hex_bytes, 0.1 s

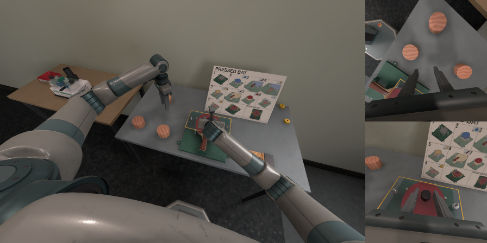R 166 636 510, 15 63 76, 98 0 -19, 47. L -105 576 571, 1 100 0, -49 1 87, 51. Base. Camera 1564, 0 79 61, 100 0 0

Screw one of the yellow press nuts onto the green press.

86283D7B8800800800A12800800800800800800993800800800
